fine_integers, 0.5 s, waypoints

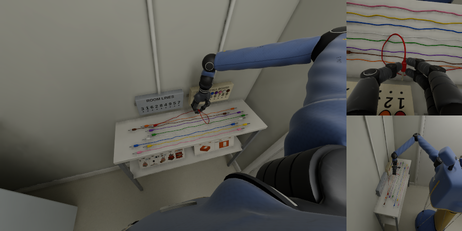R 662 -456 123, 4 -1 -100, 12 99 0, 7, tips 0 -16 176, 15 14 177, -15 13 177. Base. Head -22 48. Camera 128 -39 792, 62 -25 -75, -37 -93 0
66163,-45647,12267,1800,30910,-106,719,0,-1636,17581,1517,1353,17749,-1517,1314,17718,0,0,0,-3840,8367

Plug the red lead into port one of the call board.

71223,-46125,12462,1367,30933,-84,0,0,-427,17122,1517,305,17303,-1517,373,17378,-3,-17,-9,-3837,8366
